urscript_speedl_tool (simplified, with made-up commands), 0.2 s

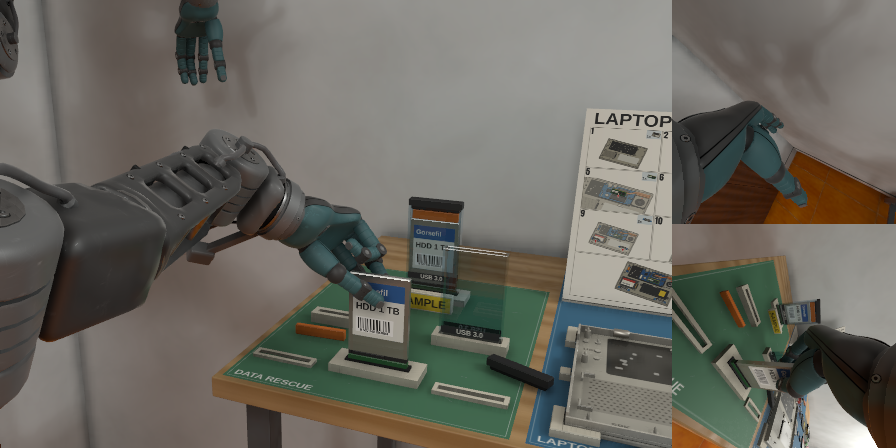R 46 280 690, 67 70 -23, 35 -3 94, 1, tips 12 37 124, 23 53 126, 6 53 125, -10 38 59. L -222 72 1194, 12 99 -3, 50 -8 -86, 96, tips 15 12 123, 21 -106 124, 4 -106 125, -13 -107 122. Camera 373, 0 28 96, 100 -1 0

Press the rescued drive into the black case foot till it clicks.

right: speedl(in_tool([-0.028, 0.008, -0.014, 0.00, 0.00, 0.00]), a=5)
right: rq_move(255)
right: set_thumb([-0.015, -0.072, 0.032])
right: set_index([0.011, 0.044, 0.020])
right: set_middle([0.004, 0.028, 0.018])
right: set_ring([0.000, 0.000, 0.000])
left: speedl(in_tool([0.000, 0.000, 0.000, 0.00, 0.00, 0.00]), a=5)
left: rq_move(0)
left: set_thumb([0.000, 0.000, 0.000])
left: set_index([0.000, 0.000, 0.000])
left: set_middle([0.000, 0.000, 0.000])
left: set_ring([0.000, 0.000, 0.000])
